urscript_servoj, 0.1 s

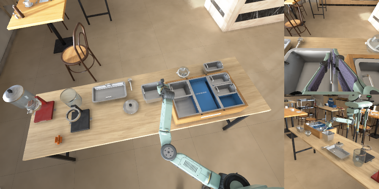R joints -54 92 78 74 113 54 -27, 1001 188 166, 79 2 -61, 3 -100 0, 5. Torso joints 562. Base. Camera 360 387 1194, 49 -3 -87, -19 -98 -7
servoj([-0.9456, 1.6068, 1.3562, 1.2987, 1.9681, 0.9456, -0.4662])
rq_move(244)
set_torso([0.562])
set_base([0.000, 0.000, 0.0000])

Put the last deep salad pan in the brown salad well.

servoj([-0.9405, 1.6319, 1.3432, 1.2895, 1.9477, 0.9692, -0.4544])
rq_move(255)
